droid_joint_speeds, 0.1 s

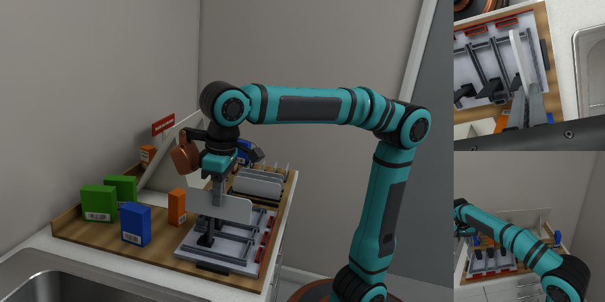R joints -25 -4 90 0 93 42, 564 233 177, 0 -1 -100, 29 96 -1, 3. Base. Camera 560 901 554, -1 -93 -36, -100 -1 6

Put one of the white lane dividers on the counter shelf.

[-0.03, 0.01, 0.29, 0.00, -0.30, 0.03, 1.00, 0.000, 0.000, 0.00]
